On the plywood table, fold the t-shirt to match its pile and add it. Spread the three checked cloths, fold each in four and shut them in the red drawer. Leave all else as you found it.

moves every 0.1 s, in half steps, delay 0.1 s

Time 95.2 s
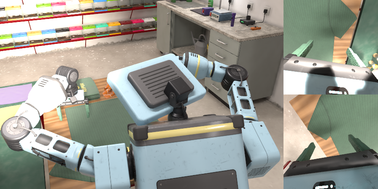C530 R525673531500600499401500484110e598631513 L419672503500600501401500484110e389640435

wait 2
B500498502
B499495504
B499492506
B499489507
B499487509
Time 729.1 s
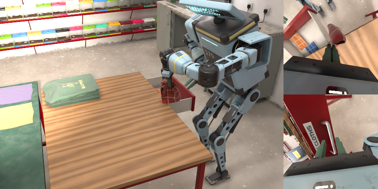C530 R585748706428564473560577522031e597675782 L541694618512598515459519411003e578643547

L507502556502480498500
L508502558502480498500
L510502557504480497500e483500531
L510502557504482497500
L509502555504482497500
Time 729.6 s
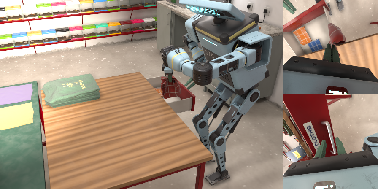C530 R585748706428564473560577522031e597675782 L543694635511597519479521405003e572644558

L510504557504480497500
L508504558502480498500
L507506556502480498500
L507506556504480499500
L509506555504480499500
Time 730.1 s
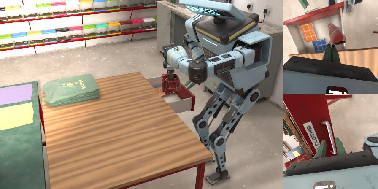C530 R585748706428564473560577522031e597675782 L546696651510597523497524403003e569647568

L509506555502482498500
L509506555502482498500
L507506554504480497500e492502538
L507508554504480497500
L507510554504482499500
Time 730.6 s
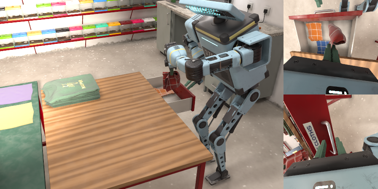C530 R585748706428564473560577522031e597675782 L548697666507596527515526405003e567648579

L507516552504484499500
L507520552504484499500
L506522550504486499500
L507522543504488499500
L506518534502490500500
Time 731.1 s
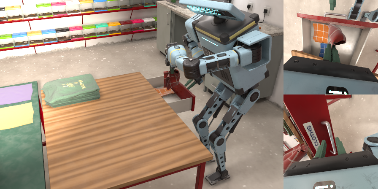C530 R585748706428564473560577522031e597675782 L550702680504595531529528409003e566653589

L502512522502492500500
L500506512
hold
hold
hold
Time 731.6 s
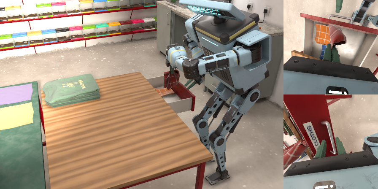C530 R585748706428564473560577522031e597675782 L551705684503595532533529410003e567654591

hold
hold
hold
hold
hold
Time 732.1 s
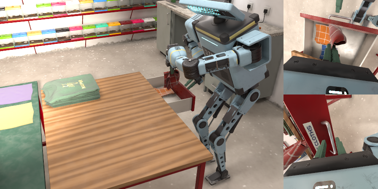C530 R585748706428564473560577522031e597675782 L551705684503595532533529410003e567654591

hold
hold
L498506498
L493514497498498502500
L491526495e500504500
L491534497
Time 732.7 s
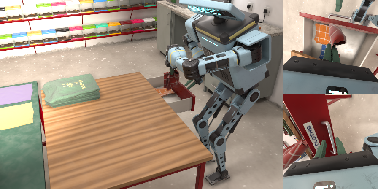C530 R585748706428564473560577522031e597675782 L550707684502595532533529410003e567655591

L493538497503500504500
L496542499
L500544500505498503500
L500544500507498503500
L502542500507500505500
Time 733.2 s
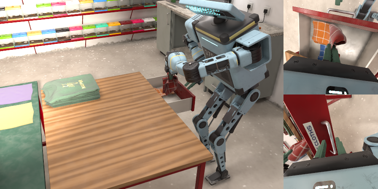C530 R585748706428564473560577522031e597675782 L549718683500594534533532411003e569662590

L502542498507500505500
L502544498e509520492
L499542496505498503500
L502540498509500503500
L503540493511500504500
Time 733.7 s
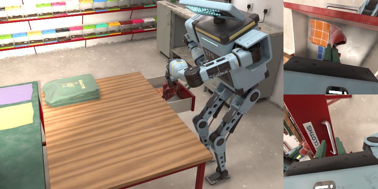C530 R585748706428564473560577522031e597675782 L549730683496592539532538413003e572668588

L506540487511500504500
L507538483511500504500
L507538481
L509538478e513514482
L508536476e510510484
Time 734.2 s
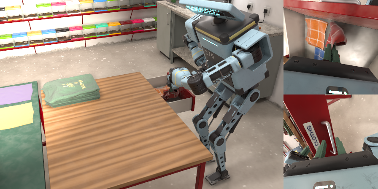C530 R585748706428564473560577522031e597675782 L550741679494589546531546416003e577675581

L510536474496498499500
L510534476491500495500
L509530478487500494500
L507528481483500495500
L507526481481500493500
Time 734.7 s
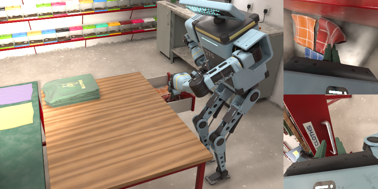C530 R585748706428564473560577522031e597675782 L553750672497592539532538413003e578677581

L505522483481500493500
L504518485481500493500
L504516489481500493500
L504514489481500493500
L505512491483500493500
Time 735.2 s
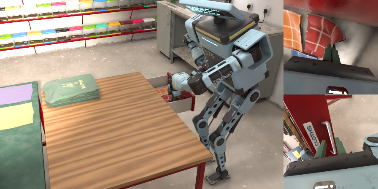C530 R585748706428564473560577522031e597675782 L554755668503597522534520408003e576676588

L503510493483498493500e493490530
L501506494487498494500
L499502496491500497500
hold
L502502500498500500500
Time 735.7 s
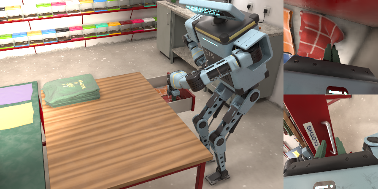C530 R585748706428564473560577522031e597675782 L555757667507599511535508407003e575675593

hold
hold
L500500498498500498510
L501500496493500497522
L503500491489500496500
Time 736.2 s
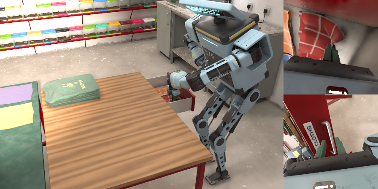C530 R585748706428564473560577522031e597675782 L555757666507599509535506406017e575675594

L504498487487500494510
L506498485485500494500
L507498481483500493500
L510496474481500493500
L512492472483500495500
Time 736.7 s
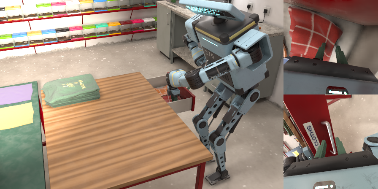C530 R585748706428564473560577522031e597675782 L556757662513599495535491407034e575673598

L508484476489500496500
L504474485
L503466495500500500500
L500466502502500502500e489478486
L499466504504500501500e489478486
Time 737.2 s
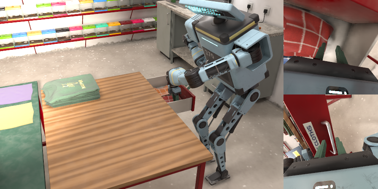C530 R585748706428564473560577522031e597675782 L558750658515598489535485407034e572669595

L499468504506500501503e491482485
L499466504506500501500
L499466506504500501500
L497466507504500501500
L497468505504500501500
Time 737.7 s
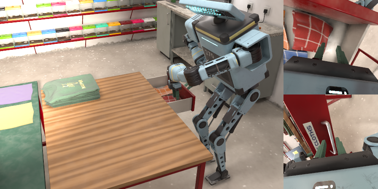C530 R585748706428564473560577522031e597675782 L558741659513599494535490407037e570665591

L497468507505500503500
L497468507505500503500
L497468509506500501500
L497468509506500501500
L495468509504500501500
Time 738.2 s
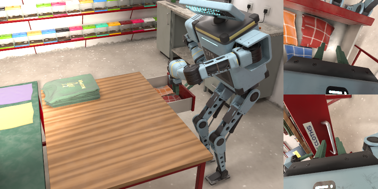C530 R585748706428564473560577522031e597675782 L557732661511599499535495406037e569662588

L495466509504500501500
L498470511504500501500
L497472509504500501500e494482499
L497478509
L497486507
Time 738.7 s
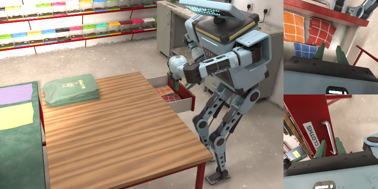C530 R585748706428564473560577522031e597675782 L556725663510599503535499406037e568658588

L498494502
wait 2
L500500500
hold
L500504502502500500497
L501510504
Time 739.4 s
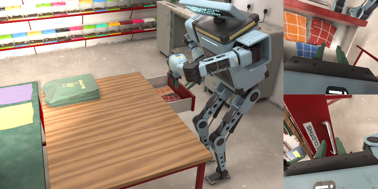C530 R585748706428564473560577522031e597675782 L556723664510599503535499406037e568657588

L501520508
L504530512500500498496
L504538513500500498491
L504540513502500498500
L504540513502500498495
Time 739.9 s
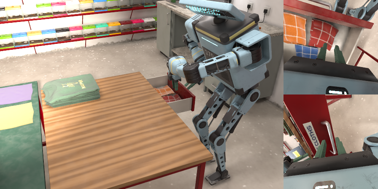C530 R585748706428564473560577522031e597675782 L556730667511599504535500406025e569662592

L504542512502500498500
L504544512502500498495
L504542512502500498500
L504542510502500498497e509516517
L503544508
